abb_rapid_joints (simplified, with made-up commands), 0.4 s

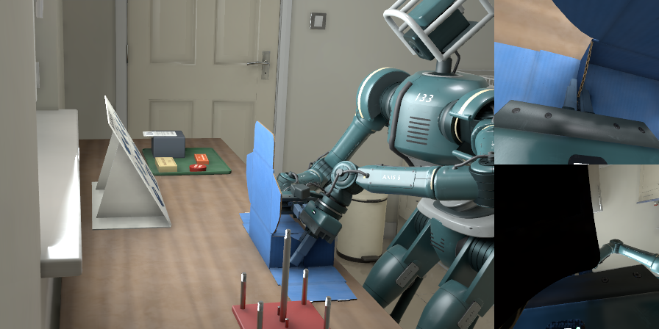R joints 18 29 -41 106 -76 41 -69, 401 33 848, 14 99 -10, -99 14 -1, 8. L joints 77 55 -92 113 51 -63 60, 514 211 825, 52 -7 -85, -14 -99 0, 2. Torso joints 321. Base. Camera 1116 1450 1376, -35 -90 -25, -94 35 4
T_ROB_R: MoveAbsJ [17.8,29.5,-40.8,106.1,-75.8,40.8,-69.3], v10, fine, tool0;
T_ROB_R: g_MoveTo 7.6;
T_ROB_L: MoveAbsJ [77.1,54.9,-92.2,113.2,51.0,-63.1,59.9], v10, fine, tool0;
T_ROB_L: g_MoveTo 2.4;
Set_torso [320.6];
Set_base [0.0,0.0,0.0];

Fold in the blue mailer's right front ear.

T_ROB_R: MoveAbsJ [17.8,29.4,-41.0,106.2,-75.8,41.0,-69.2], v10, fine, tool0;
T_ROB_R: g_MoveTo 16.3;
T_ROB_L: MoveAbsJ [76.8,54.4,-92.4,112.7,50.2,-63.9,61.2], v10, fine, tool0;
T_ROB_L: g_MoveTo 0.1;
Set_base [-0.1,0.0,0.0];
